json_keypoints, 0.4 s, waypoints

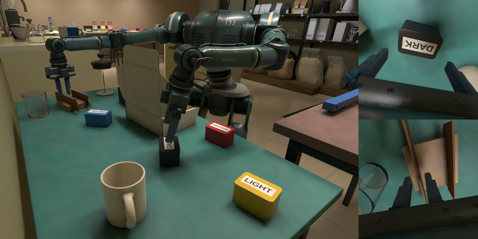R 451 -605 82, 0 0 -100, -97 25 0, 26. L 616 25 107, 13 -21 -97, 86 51 0, 110. Base. Camera 1144 300 397, -83 -38 -40, -42 91 2
{"right": {"points": [451.0, -605.2, 201.6, 472.8, -610.9, 81.5, 428.5, -599.2, 81.7]}, "left": {"points": [600.4, 50.4, 223.2, 671.6, 58.4, 107.1, 559.8, -8.0, 106.7]}, "base": [0.0, 0.0, 0.000]}

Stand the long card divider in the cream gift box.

{"right": {"points": [451.1, -604.0, 178.4, 473.1, -609.6, 58.4, 428.7, -597.9, 58.4]}, "left": {"points": [600.2, 50.1, 223.2, 671.4, 58.0, 107.1, 559.6, -8.4, 106.8]}, "base": [-0.1, 0.1, 0.000]}
